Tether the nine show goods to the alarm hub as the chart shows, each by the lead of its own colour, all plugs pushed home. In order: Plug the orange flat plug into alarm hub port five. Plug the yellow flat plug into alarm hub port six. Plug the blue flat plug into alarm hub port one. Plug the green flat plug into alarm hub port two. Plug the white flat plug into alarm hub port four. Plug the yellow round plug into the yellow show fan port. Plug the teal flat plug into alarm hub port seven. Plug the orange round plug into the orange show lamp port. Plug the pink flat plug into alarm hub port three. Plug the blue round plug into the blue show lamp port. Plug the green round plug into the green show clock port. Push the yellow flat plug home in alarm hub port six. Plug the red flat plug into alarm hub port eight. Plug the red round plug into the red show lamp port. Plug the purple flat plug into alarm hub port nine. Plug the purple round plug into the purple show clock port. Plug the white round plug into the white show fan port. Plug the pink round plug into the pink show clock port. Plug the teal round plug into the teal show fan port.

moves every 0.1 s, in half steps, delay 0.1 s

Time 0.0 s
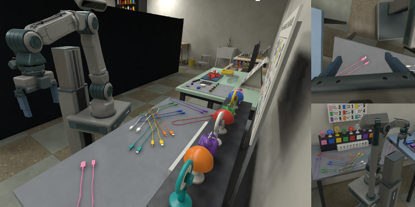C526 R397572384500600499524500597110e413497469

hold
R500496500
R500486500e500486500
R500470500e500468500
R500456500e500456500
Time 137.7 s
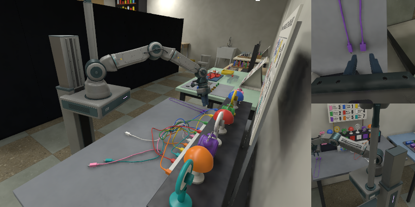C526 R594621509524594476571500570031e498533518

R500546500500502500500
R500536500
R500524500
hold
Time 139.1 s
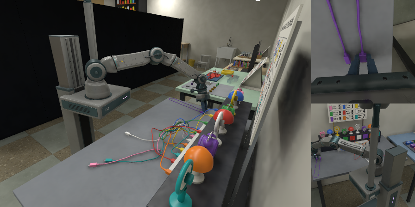C526 R594631509524594475572500569017e500540518

R469416495500506500500
R450404489500508500500
R423412477500510500500
R398436465500510503500
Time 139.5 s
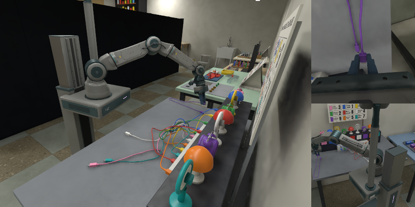C526 R584612506523594474575499566017e492518520

R386458458500510503500
R381468454499510501500
R378474454499510501500
R378474454500512500500
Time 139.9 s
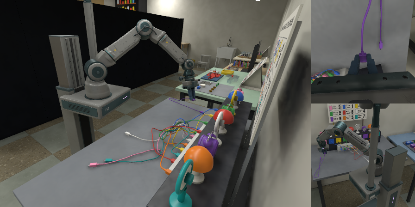C526 R562605498521594473579500561017e481502521

R380476453501512501500
R381476448500510503500
R385478438499508501500
R389480431499506501500
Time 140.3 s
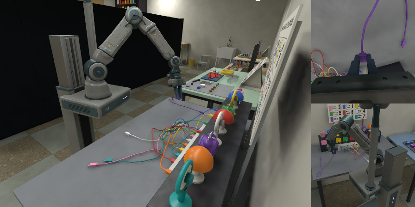C526 R535600486519594472584499554017e462484517

R396482424
R403486414
R411490405
R416492399
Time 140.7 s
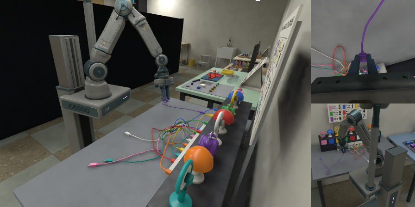C526 R514597468518594472584500554017e452474506

R422494396500498500500
R425496393500496500500
R426496392500496500500
R427496393499496501500
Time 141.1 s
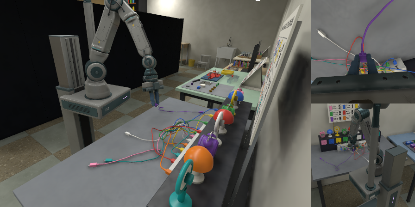C526 R500596449519594472583499555017e447471495

R435498397499494501500
R442502401500492500500e484498435
R453506404501492501500e491502437
R463508408500490500500e497508434
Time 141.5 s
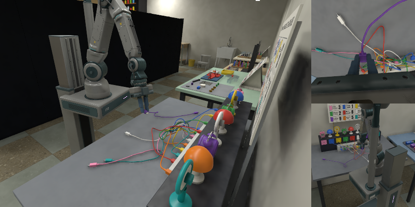C526 R487596425520594473580500560017e441469477

R472510410500488500500e497510431
R480516404500486500500e500516421
R491522396500482500500e503526409
R505530389500478500500
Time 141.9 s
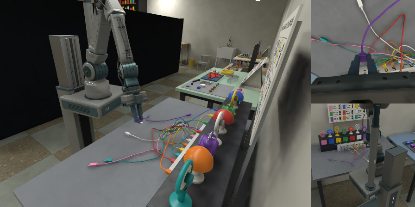C526 R483599408522594475575500566017e441471466

R515538388500476500500
R534550400499478499500
R553562421499480499500
R569568439499482499500
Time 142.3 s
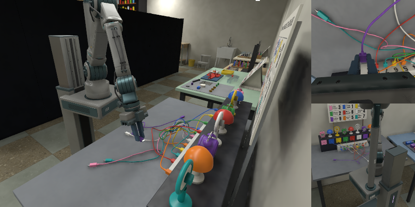C526 R488608386526594479564500577017e444480444

R576566451500486500500
R574556457500490500500
R570540461
R561526464497498500500
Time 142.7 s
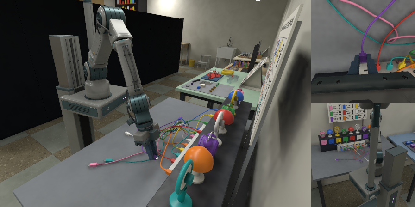C526 R503621376528594482557499582017e453495430

R551518469
R535512481
R514504491
hold
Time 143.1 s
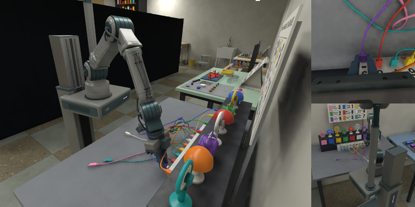C526 R512624370528594481556500583017e462503428

R500498500
hold
R507498496
R515496490499500499500
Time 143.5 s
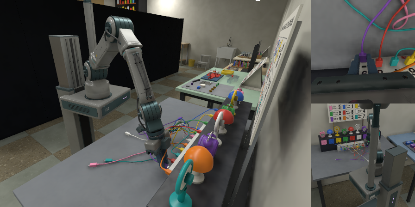C526 R513624370528594481556500583017e462503428

R519498488
R515500490499500499500
R517500488
R521500484
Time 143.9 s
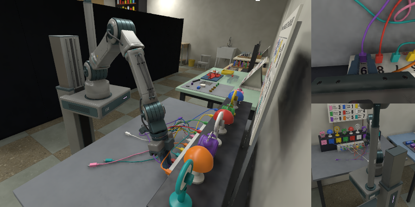C526 R516624368529594480556500583017e463505428

R522500485
R517500488
R508500494
R503500500
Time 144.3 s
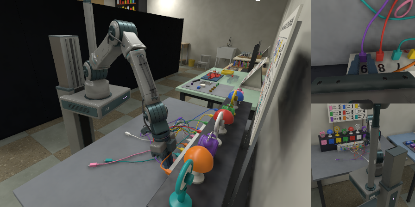C526 R517624367528594481556500583017e465507428

R500500503
hold
R500500503
hold
R500500503501498499514
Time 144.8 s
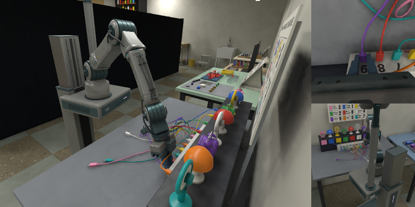C526 R517624367529594480557501582017e465506428

R499500501
hold
hold
hold
R493486504
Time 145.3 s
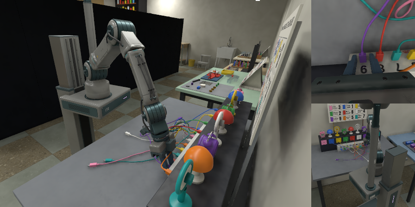C526 R517624367529594480556500583031e464506427

R485464510
R472436521500498500500
R463414531500496500495
R458408551500490500500
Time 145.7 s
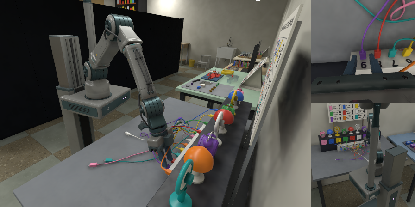C526 R513614370530593481555500584031e458496433

R457418575500484500500
R459442599501478501500
R464464617501472501500
R471478630500468500500
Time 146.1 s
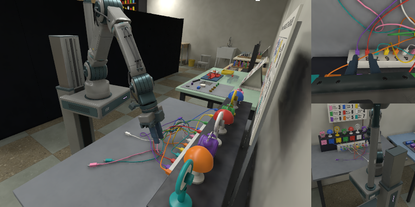C526 R504599387532593484544500590026e445481444

R474484632501466499500e452456554
R486488635501462499500e463464551
R504494636503460500500e474474542
R529502632501458501500
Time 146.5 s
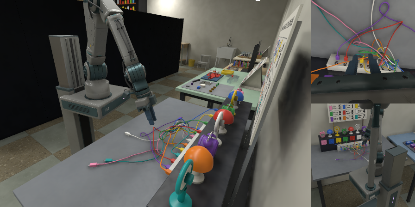C526 R500596410535593491524500597026e438474453

R550508624500456500500
R567514618501454499500
R576516612501454499500
R578518609501456499500
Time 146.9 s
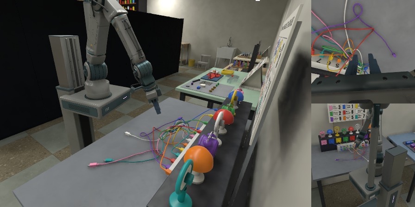C526 R510598440536593504488500599026e442474458

R581518609501456499500
R581526604501458499500
R582540597501462499500
R582558585500468500500
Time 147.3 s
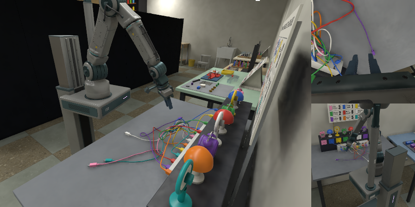C526 R527603462534593515458500591026e457480458

R580572573500472500500
R567570555501478499500
R551556537501486499500
R529532519500492497500
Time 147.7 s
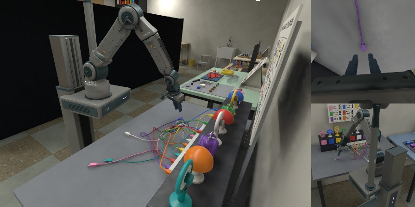C526 R542617477530593522442499581026e474493458

R512514508
hold
hold
R500502500
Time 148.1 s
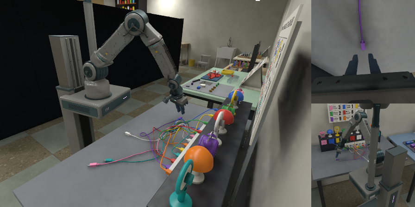C526 R545620478530593523440500580026e476494458

R499516499500498500500
R499532499500496500500
R499544499
R497546500500498500500
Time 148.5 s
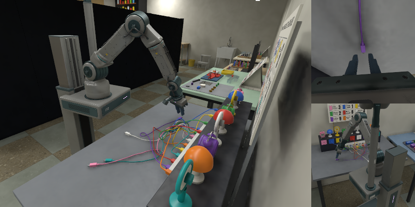C526 R544623478530593523439500579026e477497457

R497536500
R499522499
R500510500
hold
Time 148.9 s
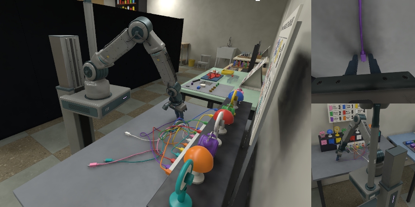C526 R544630478530593523438500579026e481502454

hold
R500498500500500500474
hold
hold
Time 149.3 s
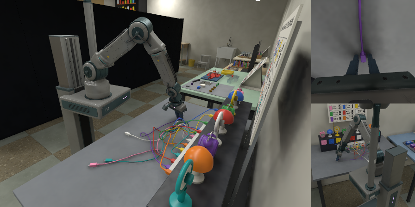C526 R544631478530593523438500579012e481502454

hold
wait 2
R500476497500506500500
R501448493500514500500
R501412484499524501500
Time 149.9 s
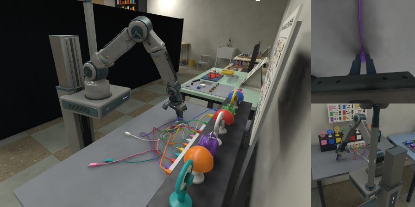C526 R544626477531593522442500581012e479498456

R501392473500534503500
R498388446499546501500e438424563
R493400420500556500500e442436558
R491412401500562500500e451452550
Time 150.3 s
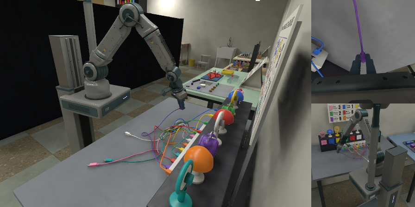C526 R544604467535593511470500595012e466483468

R490420391499564501500
R482430385499562501500
R475438380499560501500
R464454378499552501500
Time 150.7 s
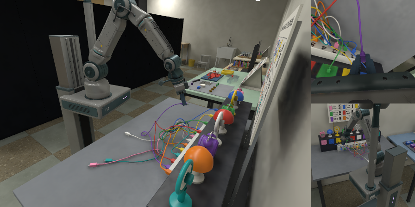C526 R541590447537593497510499600012e460478473

R455470378499544501500
R444486379499536499500
R438494379499530499500
R436500382500526500500
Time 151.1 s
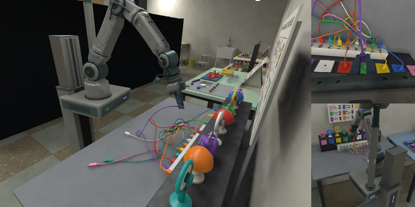C526 R531585421534593486539500592012e456476471

R437502383500526500500
R439502384499526501500
R441502384499524501500
R450508387500518500500
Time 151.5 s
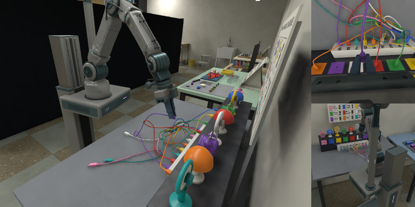C526 R519585397531593480556500583012e455477462

R458518389500510500500
R476530397500500500500
R494538407499492499500
R516544422499492499500e528554435
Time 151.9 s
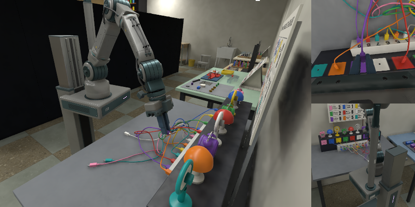C526 R512589374529593479560500580012e456483449

R535544437500494500500e537558449
R547538456
R540530469
R524516484
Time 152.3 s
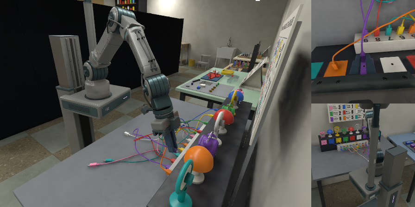C526 R520599361530593480556500583012e464497436

R510506495499500499500
hold
hold
hold
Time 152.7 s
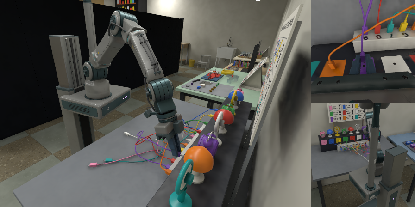C526 R521599361530593479556500583012e465498436

hold
hold
R507500493499500499500
R515500487
R518500487
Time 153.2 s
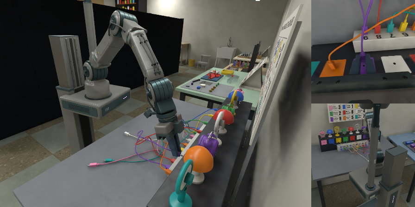C526 R522599360531593479556500583012e465499436

R515500490
R518500487
R522500485
R519500485
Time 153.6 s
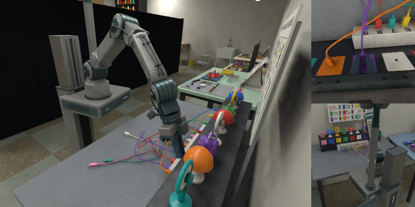C526 R525599358531593480556500583012e467503434

hold
R503500497
R497500500
R496500502
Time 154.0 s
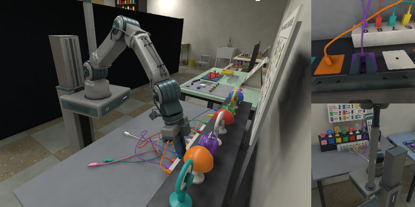C526 R526599357531593479557500583012e467502434

hold
hold
R497500503500500500514
hold
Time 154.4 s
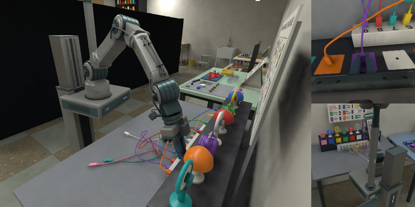C526 R526599357531593479556500583022e467502434

hold
hold
R497498503500502500500
R483484512500506500500
R467470524500512500500
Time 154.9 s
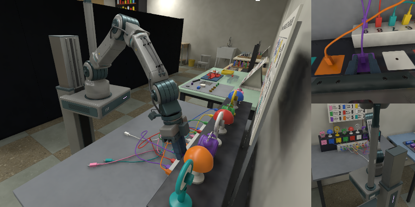C526 R525599358531593478557500582026e466500435

R446458537500526500500
R434460550500542500500
R432472554499560501500
R435488557499574501500
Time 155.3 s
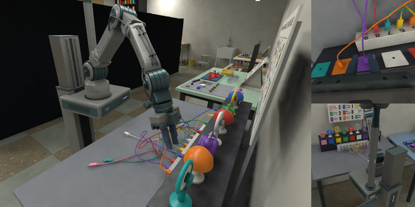C526 R514591366526592472574500567026e464488449

R437498556499580501500
R435500557500582500500
R435498557500584500500e554514600
R435498560500584503500
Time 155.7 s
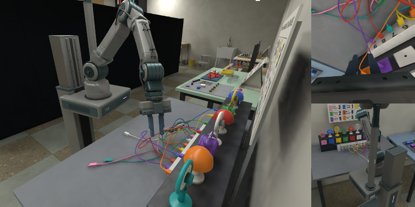C526 R500591378507593463599499516026e472487469

R437498561500584503500
R437500561499584501500
R437502561499584501500
R441508565499582501500
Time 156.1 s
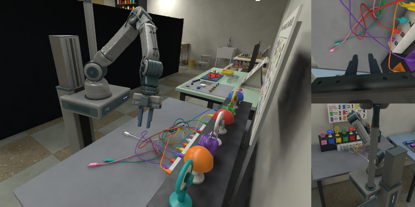C526 R486591390485593466590499457026e481493486

R447520568499582501500
R454532569501584501500
R464548570501584501500
R468558572500582500500
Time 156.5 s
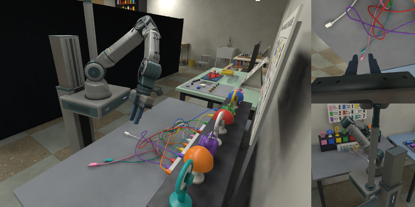C526 R477595403469593478557500418026e487501493

R472564573500582500500e540564513
R475566573500582500500
R478568573500580500500
R479564571500578500500
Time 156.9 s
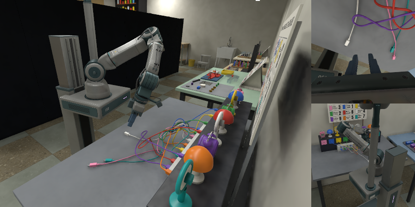C526 R470610419462593502493500400026e496516496

R483550559500562500500
R487536540500544500500
R494520521501524499500
hold
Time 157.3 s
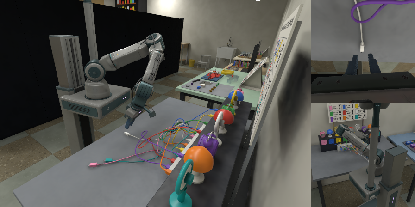C526 R467619430466593516456499410026e499520496

hold
hold
R496516499500504500500
R490534499500510500500
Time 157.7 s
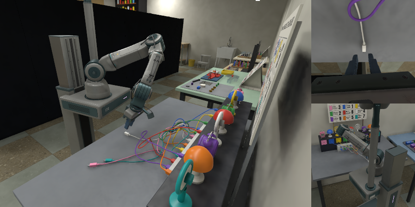C526 R467620431467593518453500412026e499520495

R490548499500510500500
R493548499500508500500e516538483
R496538499e512530487
R500524500
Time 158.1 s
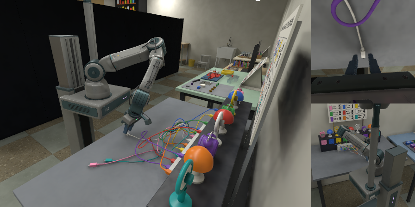C526 R465629431468593520447500415026e502528490

R500510500
hold
hold
R500500500500500500474
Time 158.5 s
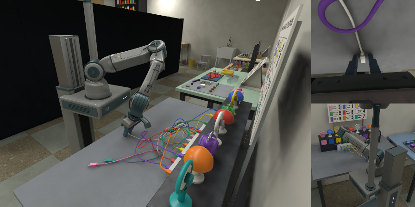C526 R465631431468593520447500415026e502528489

hold
hold
hold
hold
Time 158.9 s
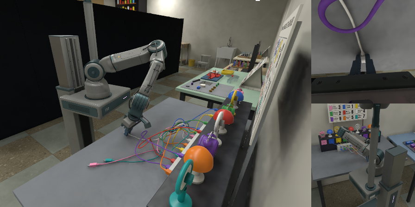C526 R465631431468593520447500415011e502528489

hold
R510482510500488500500
R520458522500474500500
R534430537499458499500
R542410543499444499500
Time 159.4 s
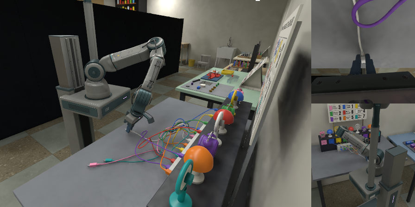C526 R469623435466593514462500408011e499521500

R551404534500434500500e444434606
R553410520501426501500
R552424494501422501500
R550438473501422501500
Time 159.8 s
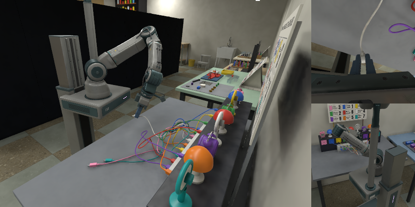C526 R479605439464593495513500401011e486508517

R550446459500422500500
R551448457500422500500
R550448459500420500500
R550448459500420500500
